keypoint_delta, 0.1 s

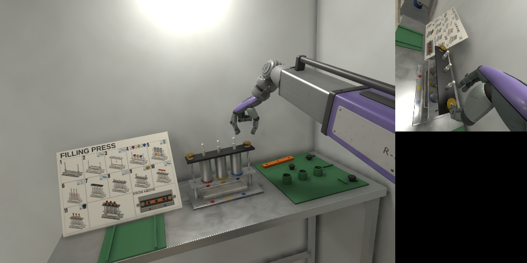R 142 260 776, 0 100 0, -89 0 46, 42, tips 15 19 122, 24 76 123, 6 76 123, -9 31 78, -18 32 70. Base. Camera 1366, -4 29 96, 99 14 0

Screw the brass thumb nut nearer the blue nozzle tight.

R503513505508500507492500491t500500500i500500500m500500500r500499499l500500501 B500500500
